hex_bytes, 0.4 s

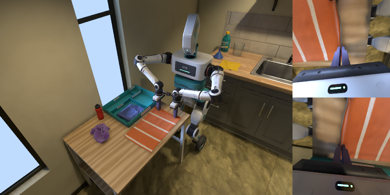R 40 1116 1238, -3 100 -4, -61 -5 -79, 6. L 180 1116 1132, -4 100 -4, 60 6 80, 6. Base. Camera 1132, -4 62 79, 100 7 0

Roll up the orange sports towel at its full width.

87261278C8397FF871F377879987987B67EB87CFFF800800800
